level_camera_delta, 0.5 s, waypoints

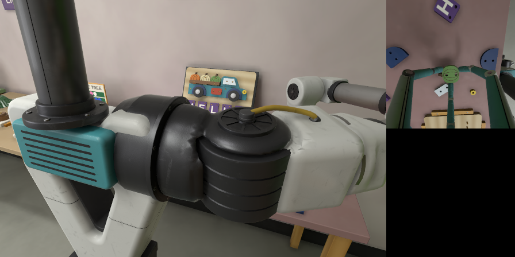R 317 502 630, 0 100 0, -82 0 -58, 46, tips 0 -29 199, 25 15 199, -25 15 199. Base. Camera 546, -1 47 88, 100 1 0

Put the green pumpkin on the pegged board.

R331473600500500500486t500505499i493496499m506496499 B500500500
